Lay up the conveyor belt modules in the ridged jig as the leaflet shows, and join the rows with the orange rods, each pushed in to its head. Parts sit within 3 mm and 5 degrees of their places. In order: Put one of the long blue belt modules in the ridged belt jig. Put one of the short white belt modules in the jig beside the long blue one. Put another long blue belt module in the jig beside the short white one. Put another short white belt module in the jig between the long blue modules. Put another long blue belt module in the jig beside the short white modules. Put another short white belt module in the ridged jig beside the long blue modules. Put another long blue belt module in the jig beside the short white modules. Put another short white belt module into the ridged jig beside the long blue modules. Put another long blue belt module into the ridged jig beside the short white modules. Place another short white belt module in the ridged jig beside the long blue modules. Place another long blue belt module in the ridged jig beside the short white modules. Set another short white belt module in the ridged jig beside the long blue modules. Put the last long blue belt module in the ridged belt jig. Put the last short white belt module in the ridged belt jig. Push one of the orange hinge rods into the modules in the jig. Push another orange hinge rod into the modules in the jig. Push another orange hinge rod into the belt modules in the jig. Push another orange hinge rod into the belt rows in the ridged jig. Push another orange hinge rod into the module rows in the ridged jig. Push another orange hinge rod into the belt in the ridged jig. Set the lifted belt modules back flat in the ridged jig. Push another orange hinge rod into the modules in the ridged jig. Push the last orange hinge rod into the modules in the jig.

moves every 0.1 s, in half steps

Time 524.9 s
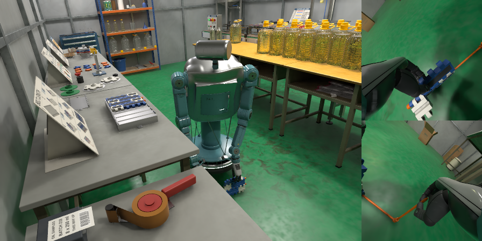C526 R519800589511599494538491408000t519536606i519553607m507545562e488690641 L578805613490597524471474592011t516467624i522441626m504441625e601690653

R488502498499500494500
R489502500501500493500
R494500501501500493500
R494500501500500496500
hold
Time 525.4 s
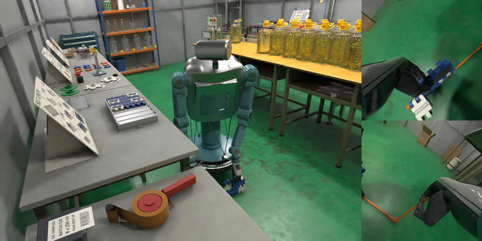C526 R517800589516599494537489408000t519536606i519553607m507545562e485690638 L577805613490597524471474592011t516467624i522441626m504441625e601690653

R497502499499500498500
hold
hold
R501500502
hold
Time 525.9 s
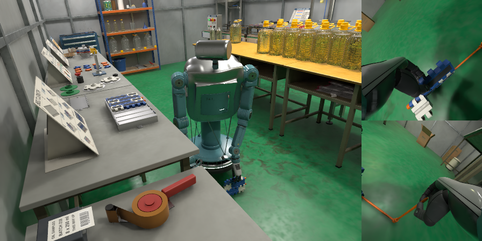C526 R516800589517598494537488408000t519536606i519553607m507545562e485690638 L577805613490597524471474592011t516467624i522441626m504441625e601690653

hold
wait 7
R500502500 Li498526487
hold
hold
hold
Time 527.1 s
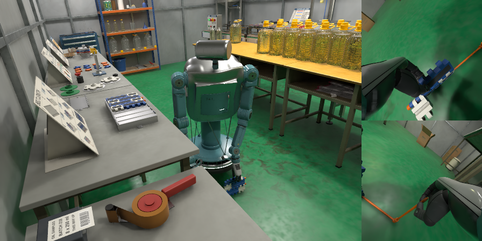C526 R517800589517598494537488408000t519536606i519553607m507545562e485690637 L577805613490597524471474592011t515467624i520441626m503441625e601690653

hold
hold
L503500501501500502500
Lt505469486
L503500501
hold
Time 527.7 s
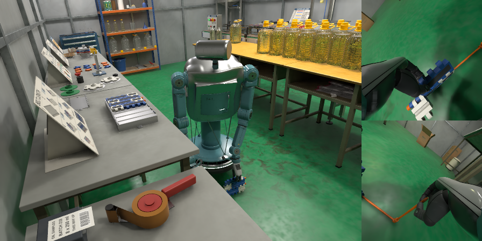C526 R517800589517598494537488408000t519536606i519553607m507545562e485690637 L578805614489596524471474592011t515467624i520441626m503441625e602690653

hold
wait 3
L497498499
L495498498
L494498496498500501500
L494500496
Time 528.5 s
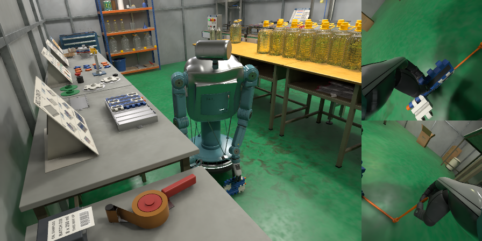C526 R517800589517598494537488408000t519536606i519553607m507545562e485690637 L577805613489597524471474592011t515467624i520441626m503441625e601690653

L495500498
L493498499
L495498498
L495500498
L497500497
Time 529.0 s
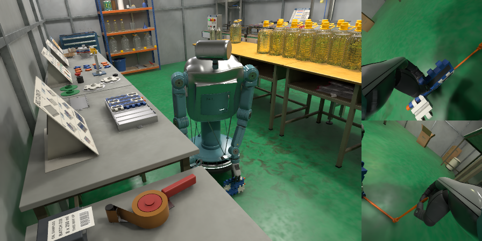C526 R517800589517598494537488408000t519536606i519553607m507545562e485690637 L576805613489597523471474592011t515467624i520441626m503441625e600690652

hold
hold
Rt500504498i501497499
hold
Lt504470487m501509496
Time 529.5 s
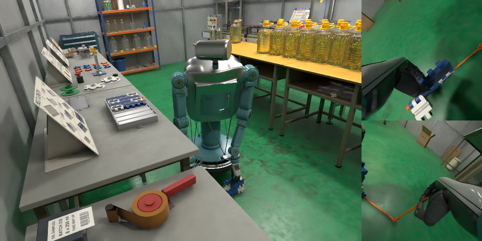C526 R516800589517598494537488408000t519536606i519553607m507545562e485690637 L575805613489597523471474592011t515467624i520441626m503441625e600690651

hold
hold
L498498501
hold
L500498500
